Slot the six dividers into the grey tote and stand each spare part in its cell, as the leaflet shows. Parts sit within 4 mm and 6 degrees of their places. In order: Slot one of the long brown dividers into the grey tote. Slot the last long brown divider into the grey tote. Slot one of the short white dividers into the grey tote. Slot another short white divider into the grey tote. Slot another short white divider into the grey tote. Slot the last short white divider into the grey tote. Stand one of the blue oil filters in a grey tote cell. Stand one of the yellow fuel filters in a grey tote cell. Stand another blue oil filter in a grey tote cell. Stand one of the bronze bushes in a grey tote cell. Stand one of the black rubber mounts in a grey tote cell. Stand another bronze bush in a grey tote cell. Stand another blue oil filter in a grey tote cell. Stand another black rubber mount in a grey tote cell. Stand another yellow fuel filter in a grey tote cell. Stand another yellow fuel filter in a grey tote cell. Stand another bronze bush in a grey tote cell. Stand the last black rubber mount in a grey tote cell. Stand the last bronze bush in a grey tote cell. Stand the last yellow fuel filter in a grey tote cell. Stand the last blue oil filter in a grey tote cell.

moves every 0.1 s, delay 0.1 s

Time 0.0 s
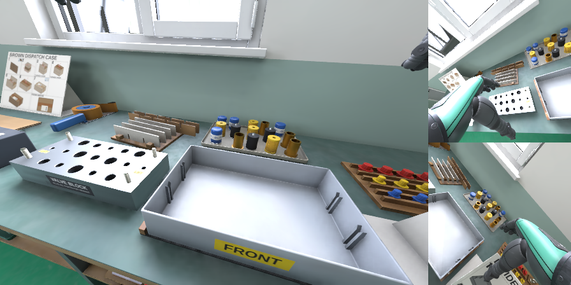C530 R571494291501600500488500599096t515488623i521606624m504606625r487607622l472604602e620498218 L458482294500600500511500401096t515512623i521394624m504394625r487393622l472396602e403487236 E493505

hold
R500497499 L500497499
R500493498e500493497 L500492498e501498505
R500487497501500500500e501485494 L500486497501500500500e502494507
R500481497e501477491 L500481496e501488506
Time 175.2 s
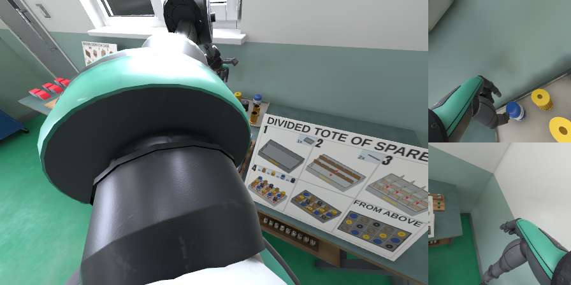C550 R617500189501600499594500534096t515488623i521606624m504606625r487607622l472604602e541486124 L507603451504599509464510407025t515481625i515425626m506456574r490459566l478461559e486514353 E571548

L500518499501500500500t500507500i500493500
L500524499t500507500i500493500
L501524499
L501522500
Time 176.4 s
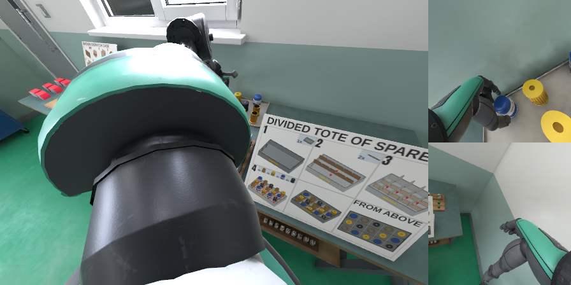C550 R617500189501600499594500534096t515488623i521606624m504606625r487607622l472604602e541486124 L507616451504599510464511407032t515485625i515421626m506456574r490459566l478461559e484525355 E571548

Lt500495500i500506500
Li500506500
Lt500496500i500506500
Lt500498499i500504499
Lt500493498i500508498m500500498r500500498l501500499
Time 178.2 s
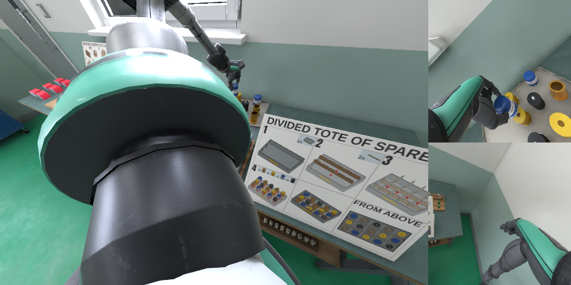C550 R617500189501600499594500534096t515488623i521606624m504606625r487607622l472604602e541486124 L519596428507599510442512420023t515480624i515428625m506456564r490459557l479460552e472498347 E571548

L515499448499521500500
L510499450499521500500
L507499452499520500500
L504499453499520500500
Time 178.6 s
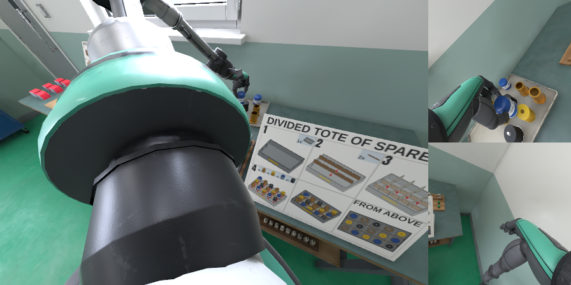C550 R617500189501600499594500534096t515488623i521606624m504606625r487607622l472604602e541486124 L526596405509599507419511442023t515480624i515428625m506455563r490458556l478459551e461495342 E571548

L501499455499521500500
L498499457499521500500
L495499458499521501500
L493499460499521501500
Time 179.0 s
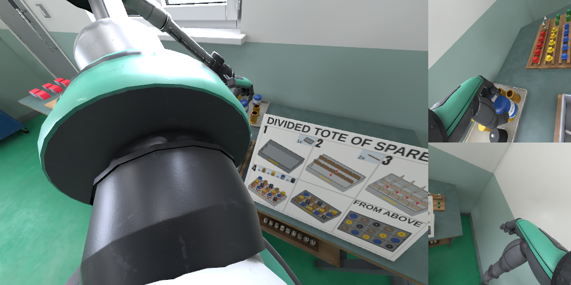C550 R617500189501600499594500534096t515488623i521606624m504606625r487607622l472604602e541486124 L526595387510599504406511467023t515480624i515428625m506455563r490458556l478459551e453493338 E571548

L491499461500521500500
L489499463499520500500
L487499464499520500500
L486499466499521501500
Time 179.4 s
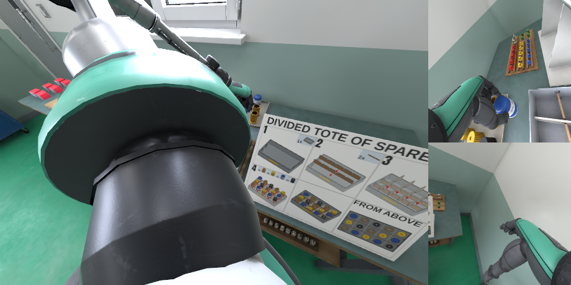C550 R617500189501600499594500534096t515488623i521606624m504606625r487607622l472604602e541486124 L522595371511599501401511494023t515480624i515428625m506455563r490458556l478459551e448491334 E571548

L485499467500521500500
L483499468499520500500
L482499470499520500500
L480499471499521501500
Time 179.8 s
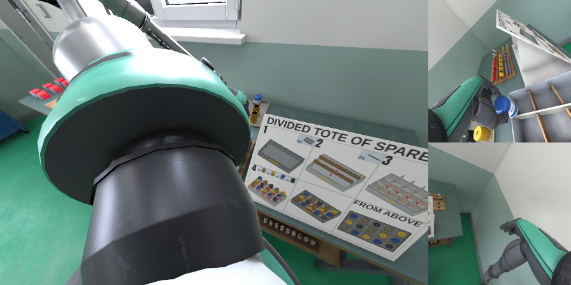C550 R617500189501600499594500534096t515488623i521606624m504606625r487607622l472604602e541486124 L516595358511599498403511522023t515480624i515428625m506455563r490458556l478459551e445489330 E571548

L480499472500521501500
L479500473500521501500
L478499474499520501500
L477499474499520501500
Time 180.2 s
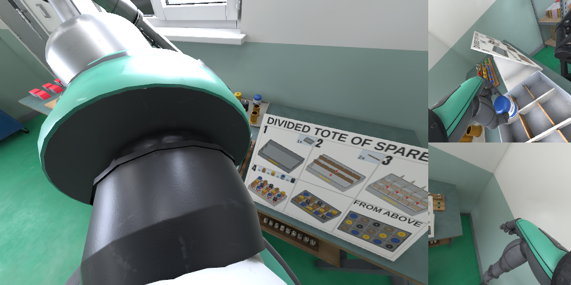C550 R617500189501600499594500534096t515488623i521606624m504606625r487607622l472604602e541486124 L508595346509599496413510549023t515480624i515428625m506455563r490458556l478459551e444487327 E571548

L477499475500521500500e497496493
L476499475500521500500e497496493
L475499476499520501500e499495494
L476502477499520501500
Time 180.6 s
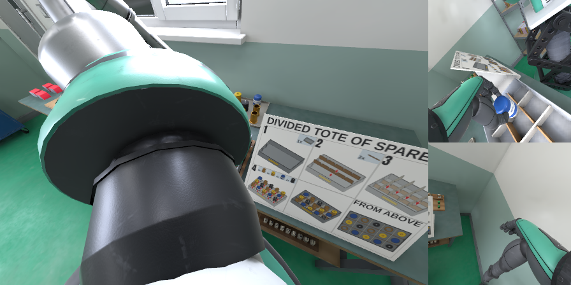C550 R617500189501600499594500534096t515488623i521606624m504606625r487607622l472604602e541486124 L498594336508599493430511571023t515480624i515428625m506455563r490458556l478459551e443485323 E571548

L477507479500520501500
L482512484500518501500
L490514491499514501500
L497512497499509501500
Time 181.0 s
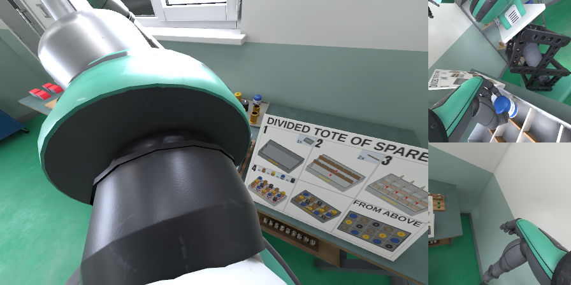C550 R617500189501600499594500534096t515488623i521606624m504606625r487607622l472604602e541486124 L490598329506599491451510586023t515480624i515428625m506455563r490458556l478459551e444484323 E571548

L499506500
hold
hold
hold
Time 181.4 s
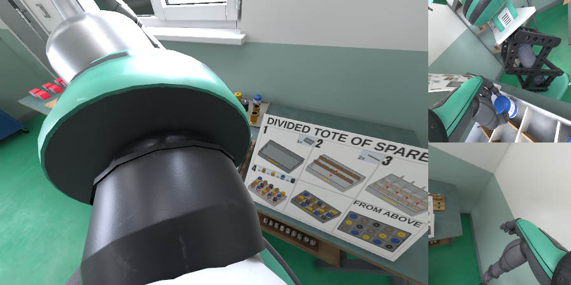C550 R617500189501600499594500534096t515488623i521606624m504606625r487607622l472604602e541486123 L490600328504599490455511589023t515480624i515428625m506455563r490458556l478459551e445486327 E571548

L500508500
L501518501
L501527501t500488498r499499499l500499500
L500528501
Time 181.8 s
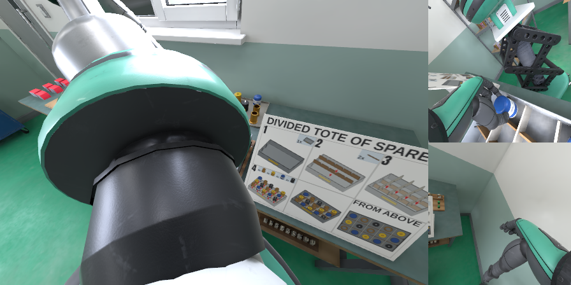C550 R617500189501600499594500534096t515488623i521606624m504606625r487607622l472604602e541486124 L490605328504599490455511589023t515480624i515428625m506455563r490458556l478459551e446488329 E571548

L500523500
L500516500
L500511500
L500508500
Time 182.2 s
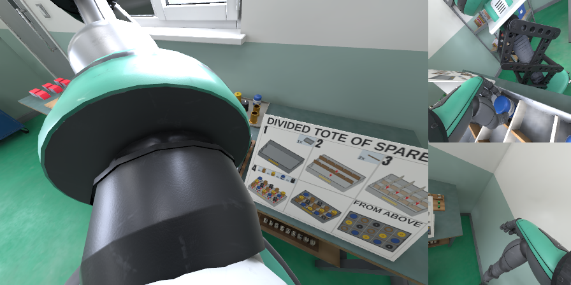C550 R617500189501600499594500534096t515488623i521606624m504606625r487607622l472604602e541486123 L490614328504599490455511589023t515480624i515428625m506455563r489457556l478458551e447495336 E571548

L500504500
hold
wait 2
L500500500t500494499i501505499
Lt500499500i500501500
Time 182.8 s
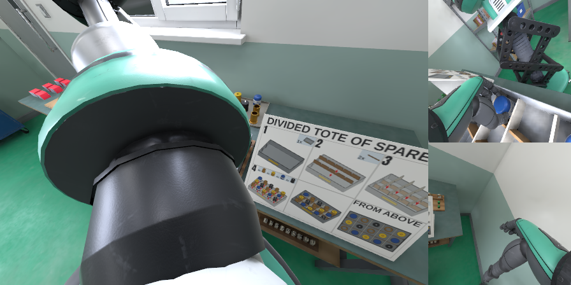C550 R617500189501600499594500534096t515488623i521606624m504606625r487607622l472604602e541486124 L490616328504599490455510589023t515480624i515428625m506455563r489457556l478458551e448497337 E571548

Lt500501500i500499500
Lt500502500i500499500
Lt500502500i500498500
Lt500503500i500498500
Li500498500
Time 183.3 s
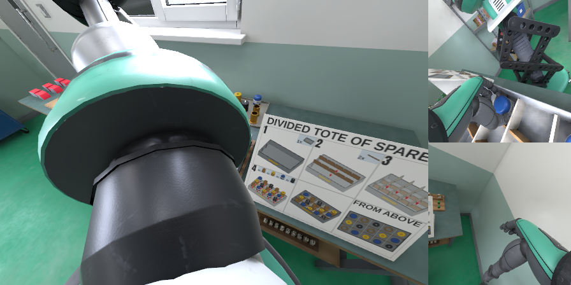C550 R617500189501600499594500534096t515488623i521606624m504606625r487607622l472604602e541486124 L490616328504599490455510589027t514482624i515425625m506455563r489457556l478458551e448497337 E571548

Lm500501504r500501504l501502502
L500493500i500499500m500501506l500501503
L500481500i500499500m500500506r500502507l501502505
L501468505501498500500m500500506l500501504
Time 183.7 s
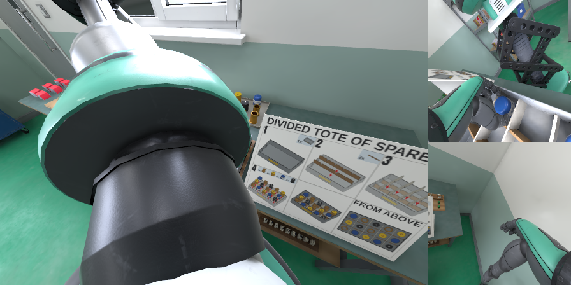C550 R617500189501600499594500534096t515488623i521606624m504606625r487607622l472604602e541486123 L490614328504599490455511589029t514484624i515423625m506456567r490458559l478459553e448496337 E571548

L504459514501494500500m500500506r500499503
L508463528501488500500r500500502l500500502e491484479
L511477543501483500500r500500502
L513490552501481501500r500501503l501500502
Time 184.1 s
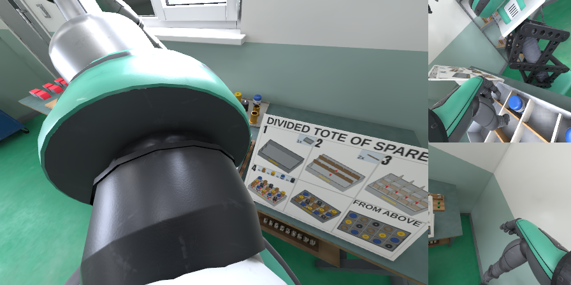C550 R617500189501600499594500534096t515488623i521606624m504606625r487607622l472604602e541486124 L492600336505600493445509583030t514484624i515423625m506456574r490459564l478460557e445487328 E571548

L514496555501480501500r500500501
L514498553501480501500r500501501
L514498552502479501500l500500501
L513498550502479501500
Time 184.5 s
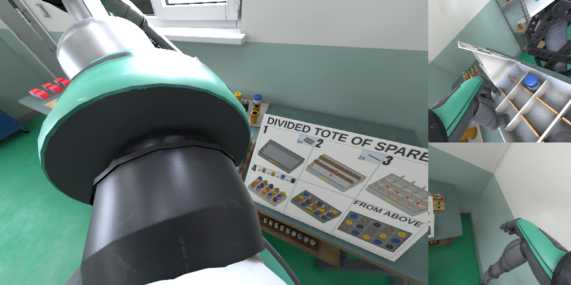C550 R617500189501600499594500534096t515488623i521606624m504606625r487607622l472604602e541486123 L497598358505600495425507565030t514484624i515423625m506456574r490460566l479460559e446490331 E571548

L513498550502480501500
L513499551502480501500
L514499552502480502500
L514499552501479502500
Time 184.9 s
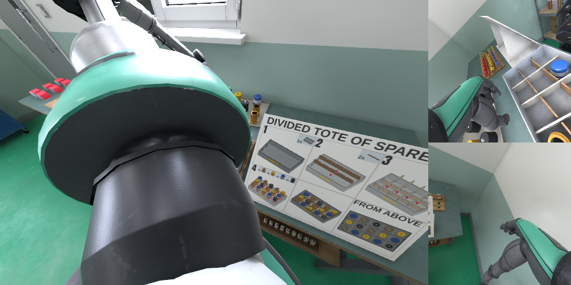C550 R617500189501600499594500534096t515488623i521606624m504606625r487607622l472604602e541486124 L503597378504600498409505542030t514484624i515423625m506456574r490460566l478460560e449495337 E571548

L514499552501479502500
L514500553501480502500
L515503554502480502500
L512510545502482501500
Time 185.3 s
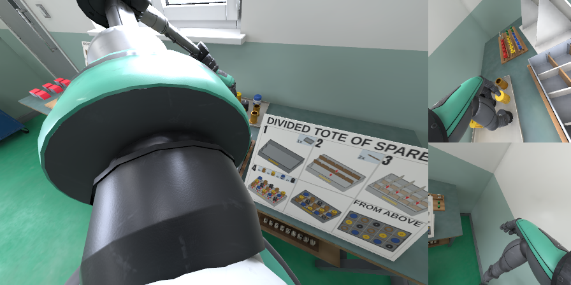C550 R617500189501600499594500534096t515488623i521606624m504606625r487607622l472604602e541486124 L508597400501600499401502515030t514484624i515423625m506456574r490460566l478460560e455501343 E571548

L507518528501486501500
L503518512501492501500
L501511504501496500500
hold
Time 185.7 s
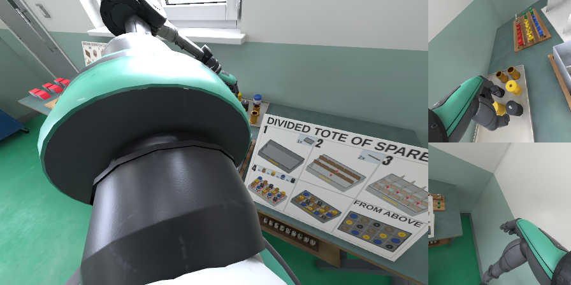C550 R617500189501600499594500534096t515488623i521606624m504606625r487607622l472604602e541486123 L511603410500600500400500498030t514484624i515423625m506456574r490460566l478460560e459509348 E571548

hold
hold
L500510500t501504500i500496500
L501520500
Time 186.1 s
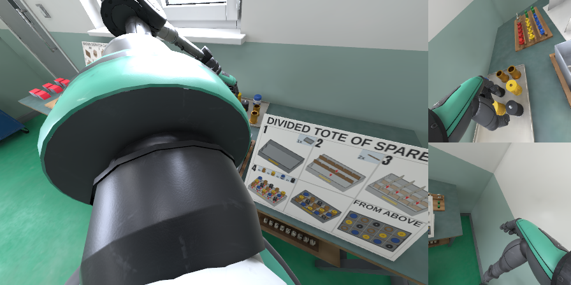C550 R617500189501600499594500534096t515488623i521606624m504606625r487607622l472604602e541486124 L511603410500600500400500497030t514484624i515423625m506456574r490460566l478460560e459510348 E571548

L501526500500500501500
L500525500t500501500
L500524500
L499520500
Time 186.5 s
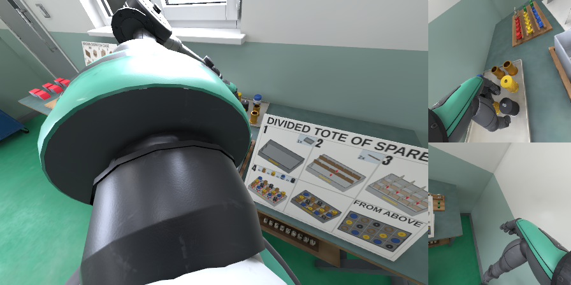C550 R617500189501600499594500534096t515488623i521606624m504606625r487607622l472604602e541486124 L511613410500600500400500497035t515488624i515419625m506456574r490460566l478460560e460516350 E571548

L500512500
hold
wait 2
Lt500494500i500505500
hold
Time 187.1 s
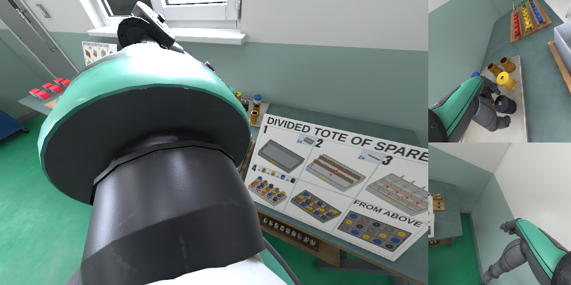C550 R617500189501600499594500534096t515488623i521606624m504606625r487607622l472604602e541486124 L511618410500600500400500497035t515488624i515419625m506456574r490460566l478460560e460520351 E571548

Li500505500
Lt500496500i500505500
Lt500497500i500505500
Lt500497500i500505500
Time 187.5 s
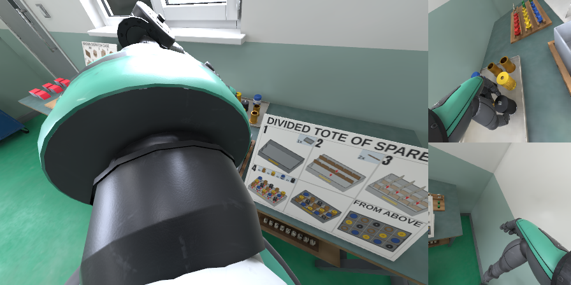C550 R617500189501600499594500534096t515488623i521606624m504606625r487607622l472604602e541486124 L511618410500600500400500497027t515482624i515425625m506456574r490460566l478460560e460520351 E571548

Lt500496500i500501500
Lt500501500
Lt500496499i501505499
Lt500492498i501510498m500500497r500500497l501500498
Lt500489498i501512498
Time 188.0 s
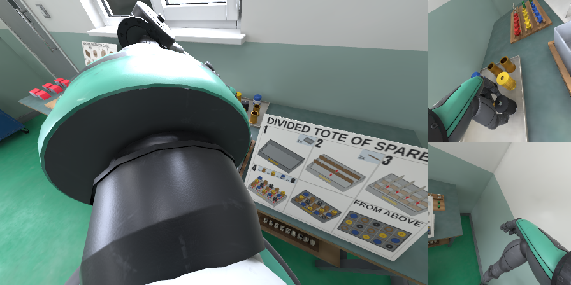C550 R617500189501600499594500534096t515488623i521606624m504606625r487607622l472604602e541486124 L511618410500600500400500497023t515480624i515427625m506456574r490460566l478460560e460520351 E571548

Lm500500497l501500497
L500493500t501489498i501511498m500500497r500500497
L500483500m500500497l501500498
L499470499500501500500m500500497r500500497l501500498
